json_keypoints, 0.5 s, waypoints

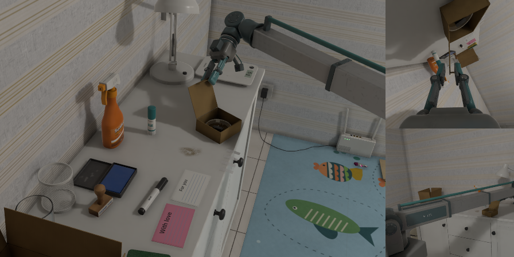R 940 -368 931, 14 85 -50, -83 38 42, 20. Camera 655 843 1619, 21 -79 -58, -95 -30 6
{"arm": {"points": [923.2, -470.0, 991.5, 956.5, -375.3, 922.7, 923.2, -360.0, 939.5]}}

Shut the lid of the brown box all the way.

{"arm": {"points": [903.0, -458.9, 999.1, 936.8, -364.8, 931.9, 918.9, -356.6, 937.6]}}
